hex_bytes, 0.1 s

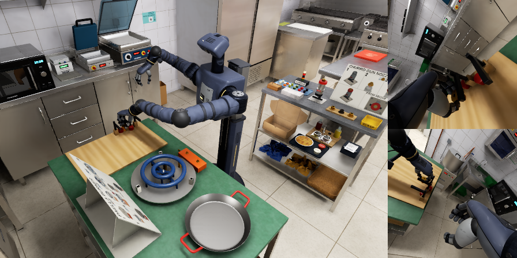R -320 722 1521, 0 100 0, -86 0 -50, 36, tips 15 22 124, 21 72 125, 4 73 126, -13 73 122, -28 75 110. L -415 870 1230, -33 93 -17, 75 14 -65, 23, tips 15 -28 124, 24 -67 126, 6 -65 125, -9 -40 58, -21 -40 53. Base. Camera 1819, 1 59 81, 100 -2 0

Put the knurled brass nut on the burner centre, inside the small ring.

800800800800800800A058008008008008008008008008008008008008008008007B47E6740800800800E8B8007EF7FA800800800800800800800800800800800800800800800
